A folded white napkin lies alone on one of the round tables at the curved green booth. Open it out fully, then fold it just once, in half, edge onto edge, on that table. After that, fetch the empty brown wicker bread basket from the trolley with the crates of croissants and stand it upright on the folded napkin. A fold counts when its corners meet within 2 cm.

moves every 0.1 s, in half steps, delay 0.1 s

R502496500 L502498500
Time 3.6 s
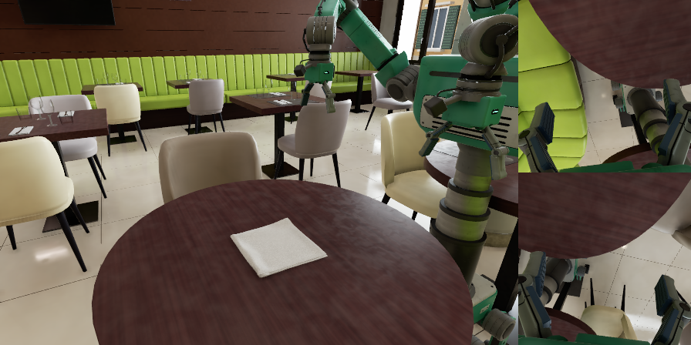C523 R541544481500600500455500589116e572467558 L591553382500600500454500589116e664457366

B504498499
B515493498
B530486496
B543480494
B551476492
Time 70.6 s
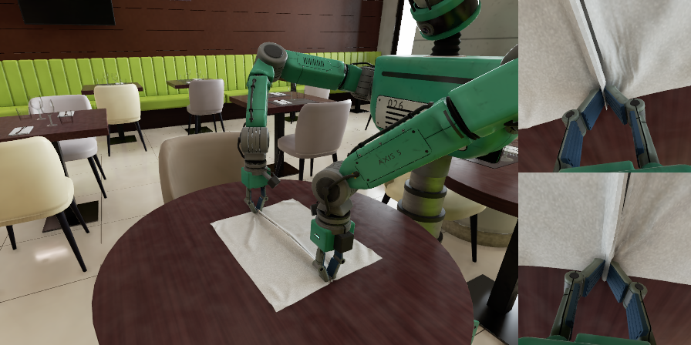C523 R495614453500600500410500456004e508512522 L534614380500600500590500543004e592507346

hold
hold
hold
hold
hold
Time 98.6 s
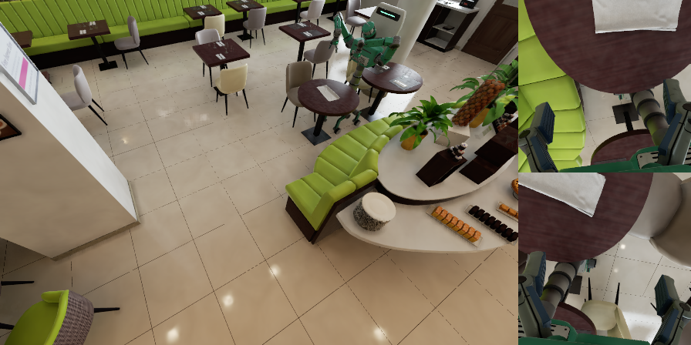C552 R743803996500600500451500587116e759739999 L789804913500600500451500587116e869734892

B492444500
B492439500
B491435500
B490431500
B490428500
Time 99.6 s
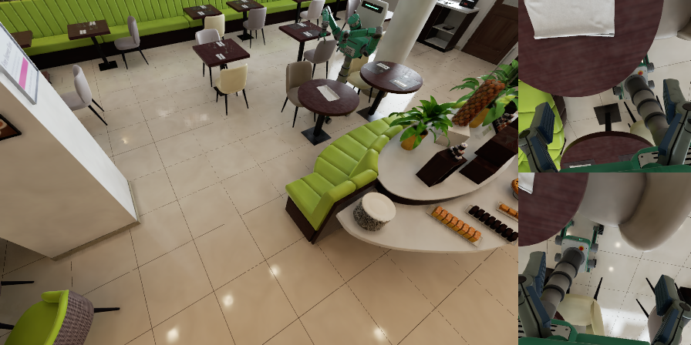C552 R716803999500600500451500587116e733738999 L763804979500600500451500587116e844734957

B491428500
B491431500
B491434500
B491437500
B492442500
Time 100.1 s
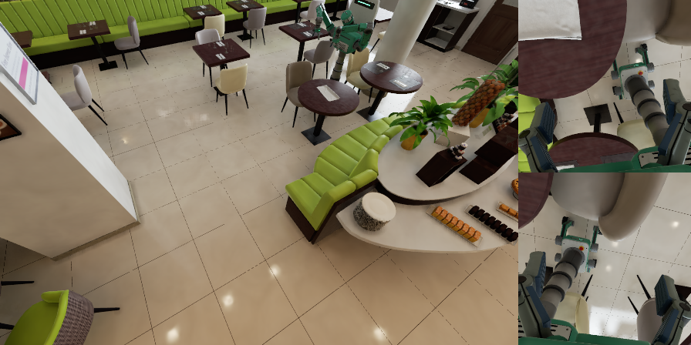C552 R703803999500600500451500587116e720738999 L750804999500600500451500587116e831734990

B493448500
B494454500
B494460500
B495467500
B496474500
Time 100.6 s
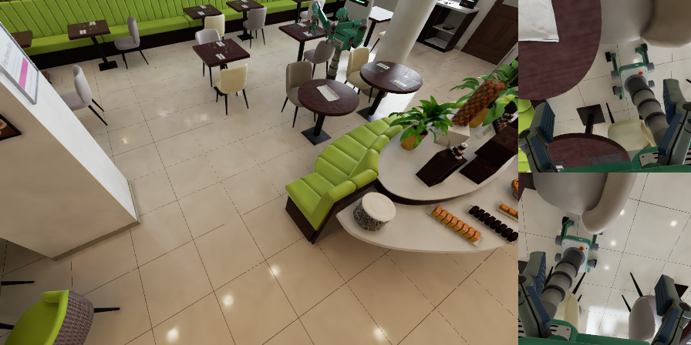C552 R694803999500600500451500587116e712738999 L741804999500600500451500587116e823734999

B498482500
B499490500
B500495500
B500493500
B501484500
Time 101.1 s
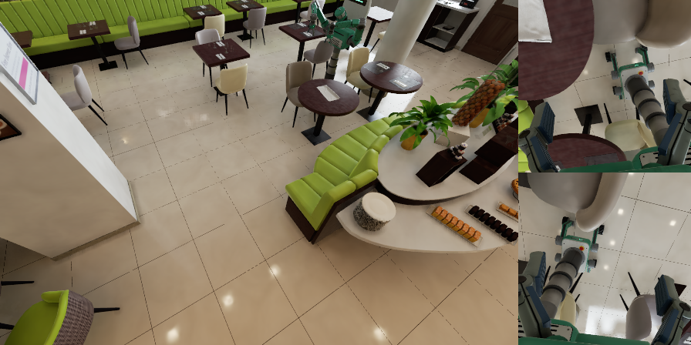C552 R692803999500600500451500587116e709738999 L739804999500600500451500587116e820735999

B502473500
B504463500
B504454500
B505446500
B506441501
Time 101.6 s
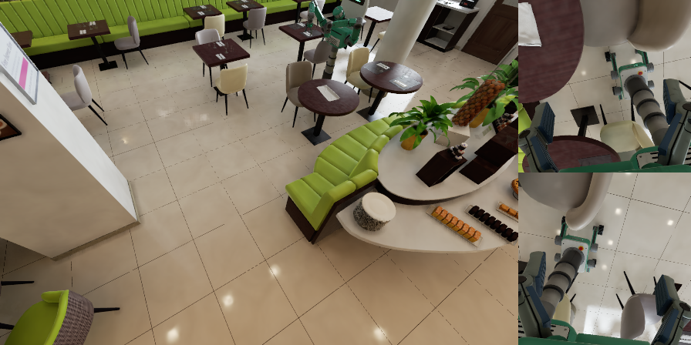C552 R681803999500600500451500587116e698739999 L728804999500600500451500587116e807734999

B507437501
B506433500
B506430500
B507428500
B507428500
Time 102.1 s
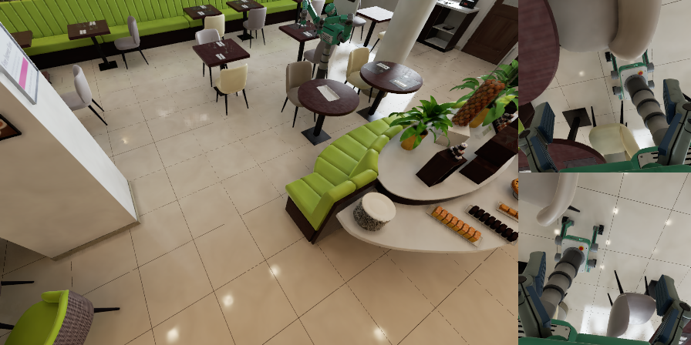C552 R661803999500600500451500587116e678739999 L708804999500600500451500587116e788734999

B506429500
B506431500
B506436500
B506442500
B505449500
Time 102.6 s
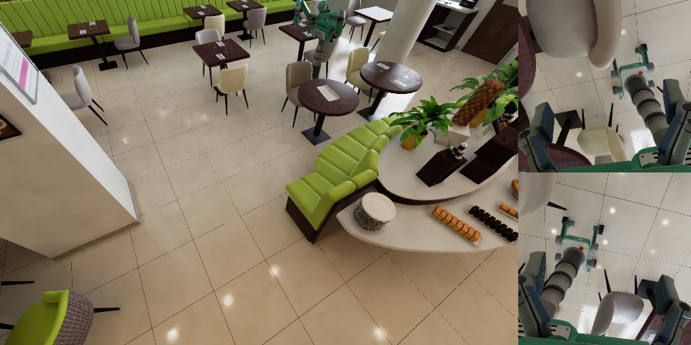C552 R641803999500600500451500587116e658738999 L688803999500600500451500587116e769734999

B504456500
B503465500
B502474500
B502484499
hold
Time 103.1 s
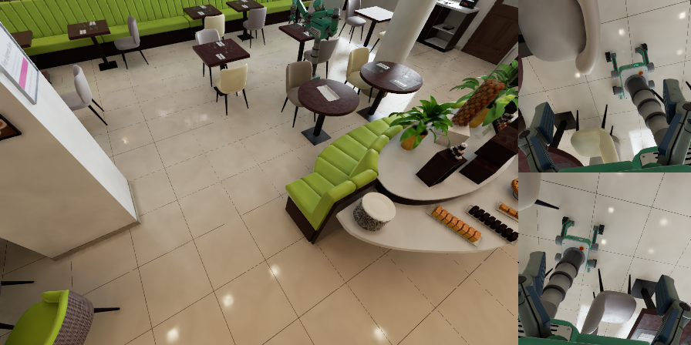C552 R631803999500600500451500587116e649738999 L678803999500600500451500587116e760735999

B505496502
B511493505
B520487508
B528481511
B536475514
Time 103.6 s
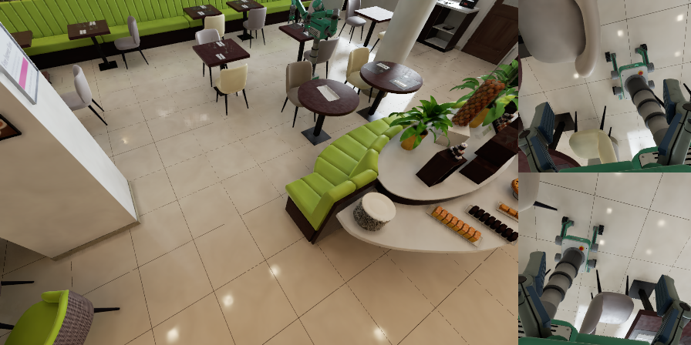C552 R625803999499600500449499586116e638738999 L673804999500600501449499586116e753734999

B543471516
B548469518
B553467520
B557465522
B561463523
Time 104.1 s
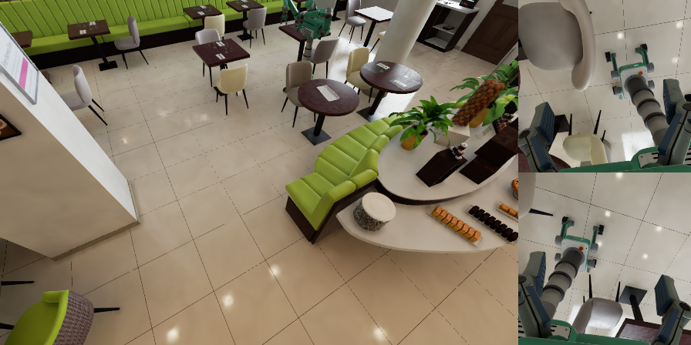C552 R594803999500600500443500583116e604738999 L648803999500600500444500583116e730734999

B562462524
B563461524
B562461524
B560462523
B557464522
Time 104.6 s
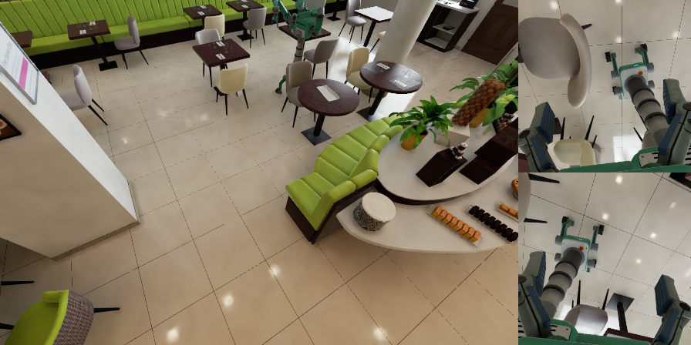C552 R559803999500600500437500577116e562738999 L620804999500600500437500577116e703734999

B552466520
B548469518
B542473516
B535478514
B527483511
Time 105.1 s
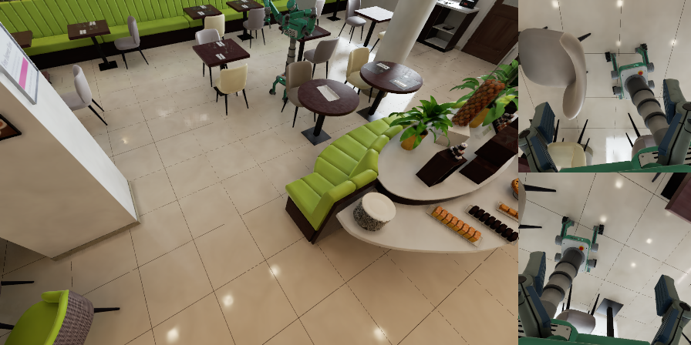C552 R533804999500600500432500573116e531738999 L598804999500600500432500573116e683734999

B520488507
B512492504
hold
hold
hold
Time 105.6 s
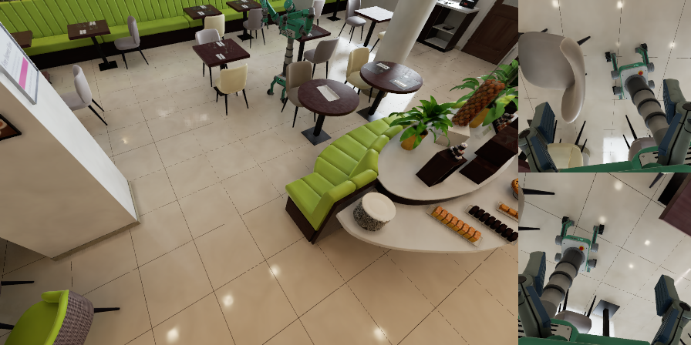C552 R528803999500600500431500572116e524738999 L594804999500600500431500572116e678734999

hold
hold
hold
hold
hold
